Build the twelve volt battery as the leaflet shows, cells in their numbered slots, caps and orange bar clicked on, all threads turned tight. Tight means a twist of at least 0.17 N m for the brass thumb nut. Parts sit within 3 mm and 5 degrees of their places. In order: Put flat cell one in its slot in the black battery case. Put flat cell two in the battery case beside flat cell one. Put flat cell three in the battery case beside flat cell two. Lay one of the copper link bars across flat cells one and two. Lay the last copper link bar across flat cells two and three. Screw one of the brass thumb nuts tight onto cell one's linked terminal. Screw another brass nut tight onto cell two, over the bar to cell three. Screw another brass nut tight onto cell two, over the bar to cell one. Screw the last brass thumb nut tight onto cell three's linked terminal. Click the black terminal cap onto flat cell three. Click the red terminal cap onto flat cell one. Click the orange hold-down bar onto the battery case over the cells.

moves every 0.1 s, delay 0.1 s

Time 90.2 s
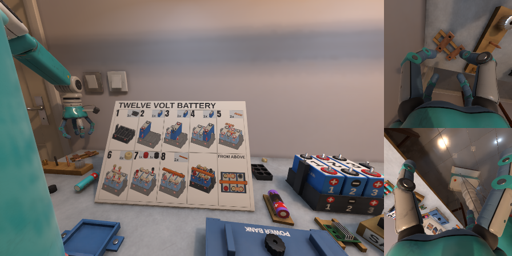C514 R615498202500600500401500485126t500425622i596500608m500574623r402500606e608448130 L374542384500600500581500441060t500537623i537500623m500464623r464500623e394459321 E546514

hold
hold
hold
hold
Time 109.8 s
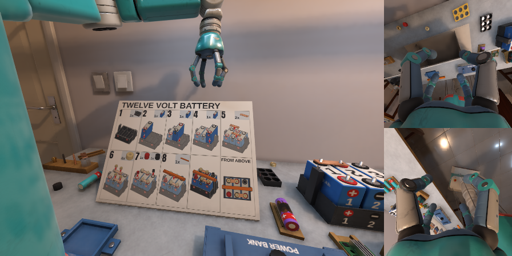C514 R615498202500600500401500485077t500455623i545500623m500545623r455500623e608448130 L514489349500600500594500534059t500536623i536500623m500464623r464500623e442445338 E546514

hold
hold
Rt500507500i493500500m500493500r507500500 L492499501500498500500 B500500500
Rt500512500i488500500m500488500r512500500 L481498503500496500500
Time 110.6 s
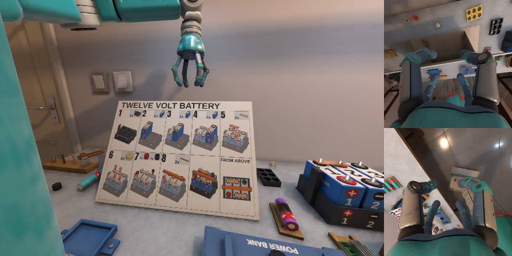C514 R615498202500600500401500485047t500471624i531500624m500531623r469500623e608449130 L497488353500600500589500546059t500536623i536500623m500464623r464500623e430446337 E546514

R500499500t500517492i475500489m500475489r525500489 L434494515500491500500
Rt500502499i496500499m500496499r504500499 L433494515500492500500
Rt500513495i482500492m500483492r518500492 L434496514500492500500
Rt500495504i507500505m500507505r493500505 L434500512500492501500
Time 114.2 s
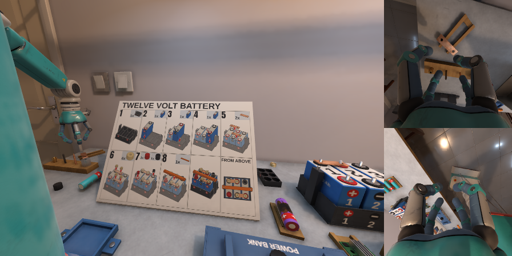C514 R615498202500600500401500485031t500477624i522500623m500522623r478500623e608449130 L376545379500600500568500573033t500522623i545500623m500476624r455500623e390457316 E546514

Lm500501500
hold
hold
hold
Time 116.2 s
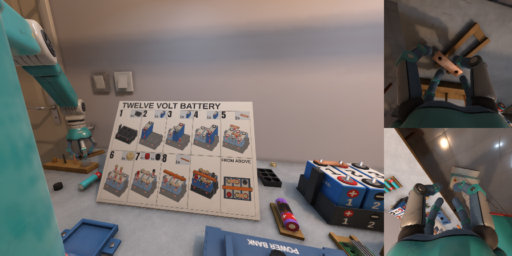C514 R615498202500600500401500485031t500477624i522500623m500522623r478500623e608449130 L375565382500600500568500573030t500521623i546500623m500478623r454500623e401469329 E546514

hold
L500499499
hold
hold
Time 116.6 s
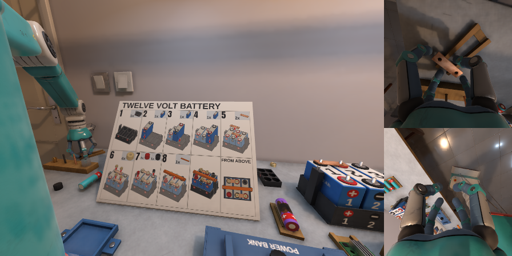C514 R615498202500600500401500485031t500477624i522500623m500522623r478500623e608449130 L375565383500600500568500573030t500521623i546500623m500478623r454500623e402469330 E546514

Le498500498
hold
L499499499
hold
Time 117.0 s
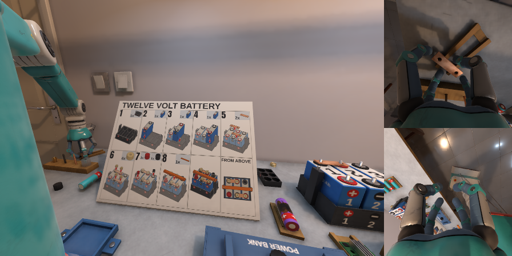C514 R615498202500600500401500485031t500477624i522500623m500522623r478500623e608449130 L375565382500600500568500573030t500521623i546500623m500478623r454500623e401469329 E546514

hold
Lt500495500i495500500m500505500r505500500
hold
Lt500495500i495500500m500506500r505500500
Lt500495500i495500500m500506500r505500500
Lt500495500i495500500m500506500r505500500
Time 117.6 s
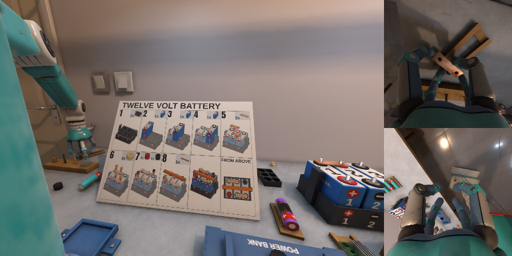C514 R615498202500600500401500485031t500477624i522500623m500522623r478500623e608449130 L375565382500600500568500573022t500517623i542500623m500482624r458500623e401469329 E546514

Lt500500499i495500500m500501499r505500500
Lt500499500i499500500m500503499r501500500
Lt500495498i494500499m500508496r506500499
Lt500491496i489500498m500513494r511500498
Lr512500498
hold
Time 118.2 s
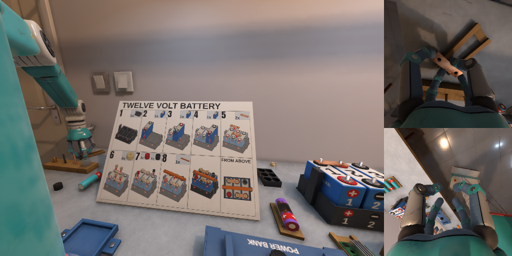C514 R615498202500600500401500485031t500477624i522500623m500522623r478500623e608449130 L375565382500600500568500573015t500514623i538500623m500485624r461500623e401469329 E546514

hold
Lt500493497
hold
hold
Lt500503500i505500501m500498500r495500501
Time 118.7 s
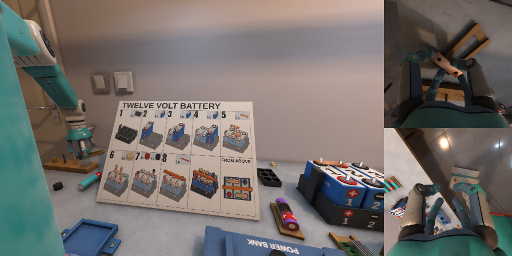C514 R615498202500600500401500485031t500477624i522500623m500522623r478500623e608449130 L375565382500600500568500573016t500514623i538500623m500485624r461500623e401469329 E546514

hold
hold
Lt500503500i504500500m500498500r497500500
Lr498500499
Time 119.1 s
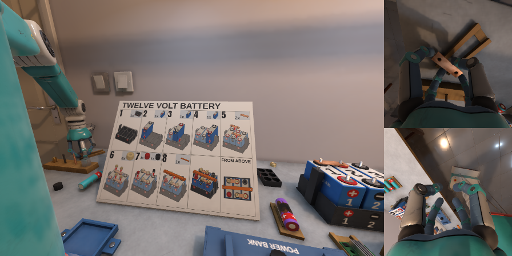C514 R615498202500600500401500485031t500477624i522500623m500522623r478500623e608449130 L375565382500600500568500573020t500517623i542500624m500483624r457500624e401469329 E546514

Lt500503500m500498500r498500499
Lt500503500i502500499m500498500r498500499
Li502500499m500498500
Lm500498500
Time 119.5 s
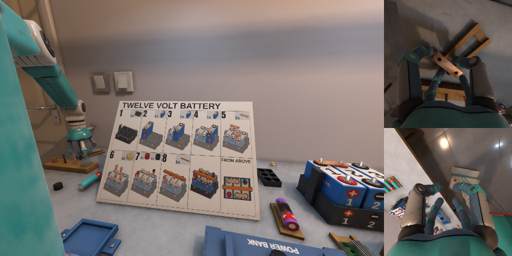C514 R615498202500600500401500485031t500477624i522500623m500522623r478500623e608449130 L375565382500600500568500573025t500520623i545500624m500482624r455500623e401469329 E546514

Lm500498500
Lm500498500
hold
hold
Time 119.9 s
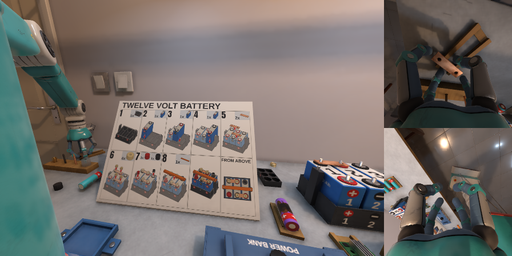C514 R615498202500600500401500485031t500477624i522500623m500522623r478500623e608449130 L375565382500600500568500573029t500521623i546500623m500479624r454500623e401469329 E546514

L500500500
hold
hold
hold
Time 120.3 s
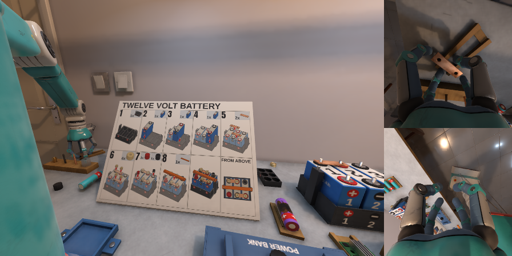C514 R615498202500600500401500485031t500477624i522500623m500522623r478500623e608449130 L375565382500600500568500573030t500521623i546500623m500479624r454500623e401469329 E546514

Lt500495500i495500500m500506499r505500500
hold
Lt500495500i495500500m500506500r505500500
Lt500495500i495500500m500505500r505500500
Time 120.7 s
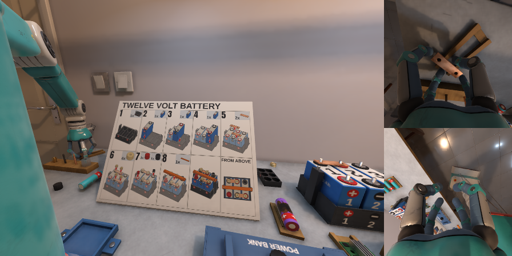C514 R615498202500600500401500485031t500477624i522500623m500522623r478500623e608449130 L375565382500600500568500573023t500518623i543500623m500482623r457500623e401469329 E546514

Lt500495500i495500500m500505500r505500500
Lt500500499i495500500m500501500r505500500
Lt500498499i499500500m500503499r501500500
Lt500494497i494500499m500508496r506500499
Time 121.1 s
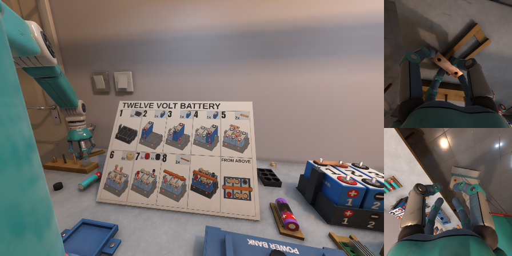C514 R615498202500600500401500485031t500477624i522500623m500522623r478500623e608449130 L375565382500600500568500573018t500515624i539500623m500485624r460500623e401469329 E546514

Lt500491496i489500498m500513494r511500498
hold
Lr511500498
hold
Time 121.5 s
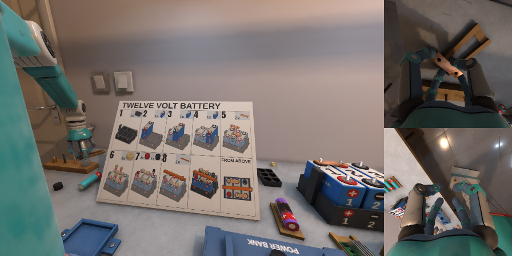C514 R615498202500600500401500485031t500477624i522500623m500522623r478500623e608449130 L375565382500600500568500573016t500514623i538500623m500486624r461500623e401469329 E546514

hold
L500492499e494495495
L501483499500499500500e491488491
L508469499500494500500
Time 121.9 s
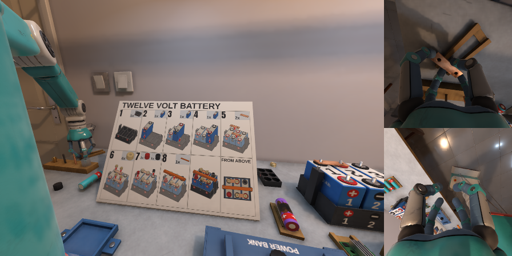C514 R615498202500600500401500485031t500477624i522500623m500522623r478500623e608448130 L376564382500600500568500573016t500514623i538500623m500486624r461500623e400469328 E546514

L519459498500489500500
L530454496500481500500
L539454494500474500500
L543453494500470500500
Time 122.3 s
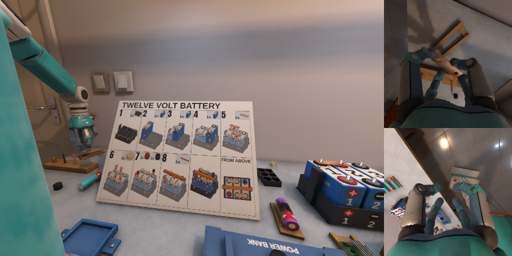C514 R615498202500600500401500485031t500477624i522500623m500522623r478500623e608449130 L383549381500600500555500583016t500514623i538500623m500486624r461500623e394457320 E546514

L543453494500470500500
L545455494500470500500
L547458494500470500500
L549461493500474500500
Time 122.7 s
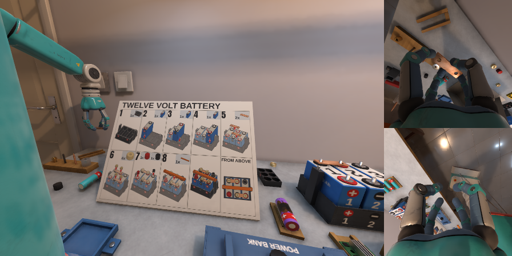C514 R615498202500600500401500485031t500477624i522500623m500522623r478500623e608449130 L402529379500600500515500599016t500514623i538500623m500486624r461500623e388452311 E546514

L551463492499479499500
L554466492499488499500
L555469492500495500500
L556473492
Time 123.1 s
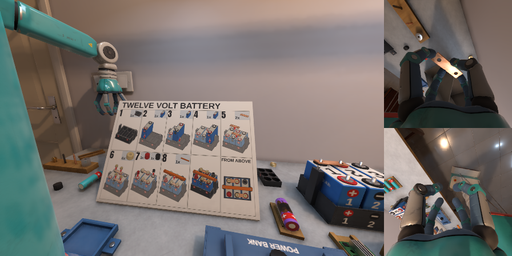C514 R615498202500600500401500485031t500477624i522500623m500522623r478500623e608449130 L424513376500600500486500599016t500514623i538500623m500486624r461500623e389450312 E546514

L558475491t500493497
L559477490499499499500
L559478490
L559480489
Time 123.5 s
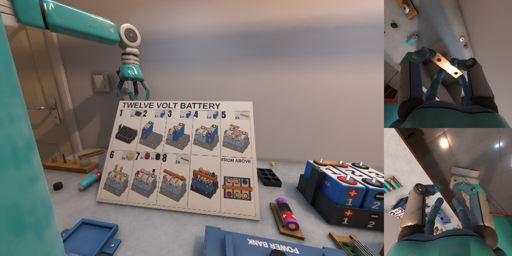C514 R615498202500600500401500485031t500477624i522500623m500522623r478500623e608449130 L448502372500600500484500599016t500514623i538500623m500486624r461500623e397451320 E546514

L560483488e534499524
L560485486500499500500e538496522
L560486485
L559490484500499500500
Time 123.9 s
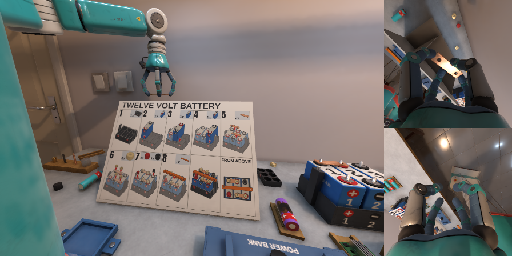C514 R615498202500600500401500485031t500477624i522500623m500522623r478500623e608449130 L474495367500600500483500599016t500514623i538500623m500486624r461500623e411451331 E546514

L560492483500499499500
L560494481500498499500
L560496480
L560498479500499500500
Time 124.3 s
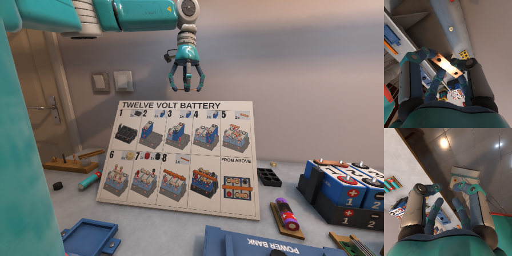C514 R615497202500600500401500485031t500477624i522500623m500522623r478500623e608448130 L500492359500600500481500598016t500514623i538500623m500486624r461500623e431450338 E546514

L560499479500498500500e553496501
L559499479
L559499478501499499500
L559501478500499499500
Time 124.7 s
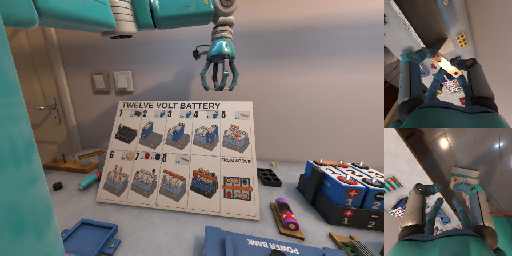C514 R615498202500600500401500485031t500477624i522500623m500522623r478500623e608448130 L523492351499600500479500598016t500514623i538500623m500486624r461500623e455449339 E546514

L558501479500498499500
L554502480
L547503481
L533503486
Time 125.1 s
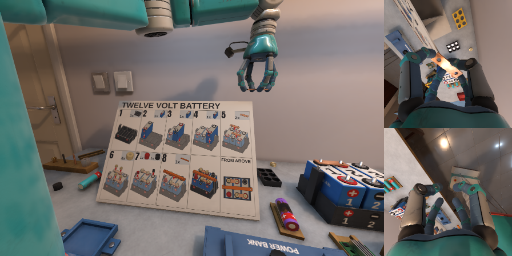C514 R615498202500600500401500485031t500477624i522500623m500522623r478500623e608448130 L551493341500600499477500597016t500514623i538500623m500486624r461500623e479451333 E546514

L520502492
L508501496
hold
Lt500494498m499511494
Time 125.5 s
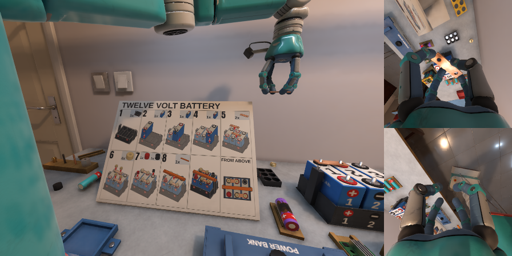C514 R615498202500600500401500485031t500477624i522500623m500522623r478500623e608448130 L561494337500600500477500597016t500514623i538500623m500486624r461500623e490452327 E546514

L499498500
hold
hold
hold
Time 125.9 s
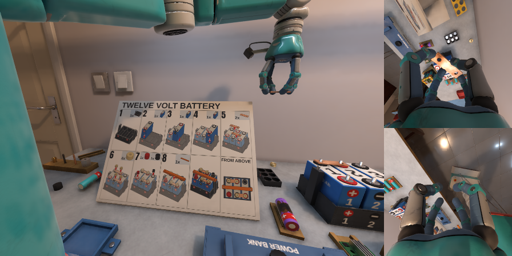C514 R615498202500600500401500485031t500477624i522500623m500522623r478500623e608448130 L561494337500600500477500597016t500515624i538500623m500486623r461500623e490452327 E546514

hold
hold
L499498499
Lt500493497i490501498m499510495r511501498
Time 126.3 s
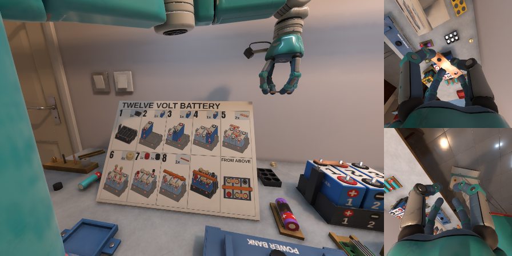C514 R615498202500600500401500485031t500477624i522500623m500522623r478500623e608448130 L561494337500600500477500597016t500515624i538500623m500486623r461500623e490452327 E546514

hold
hold
B500500496
B500500485
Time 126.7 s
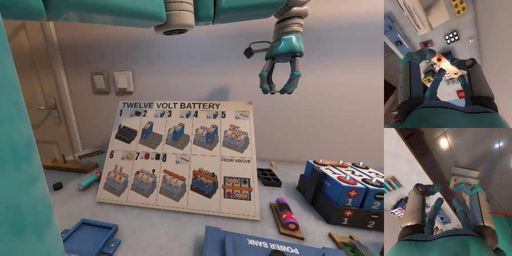C514 R615498202500600500401500485031t500477624i522500623m500522623r478500623e608448130 L561494337500600500477500597016t500515624i538500623m500486623r461500623e490452327 E546514

B500500469
R499498497 B499499454
L500498498 B499498443
L501499499i490501498m499510495r511501498 B499496435
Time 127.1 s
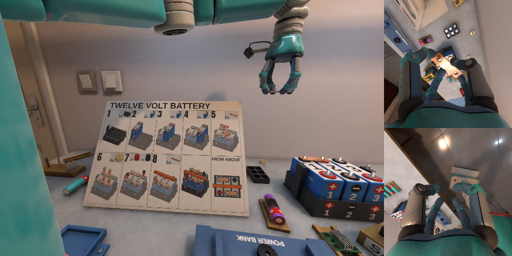C514 R615498202500600500401500485031t500477624i522500623m500522623r478500623e606449127 L561494337500600500477500597016t500515624i538500623m500486623r461500623e492452327 E546514

R500500500 Li490501498m499510496r511501498 B499494431
Li490501498m499510496r511501498 B499492431
Li490501498m499510495r511501498 B500489436
Li490501498m499511495r511501498 B500487447
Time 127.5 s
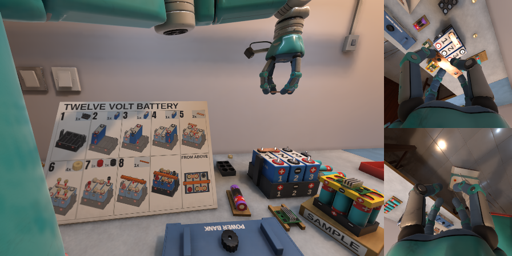C514 R615498202500600500401500485031t500477624i522500623m500522623r478500623e608449130 L561494337500600500477500597016t500514624i538500623m500485624r461500623e490452327 E546514

R501499500 B499485461
Li490501498m499511495r511501498 B499483475
R499498500 Li490501498m499510495r511501498 B499482487
L499498499i490501498m499510495r511501498
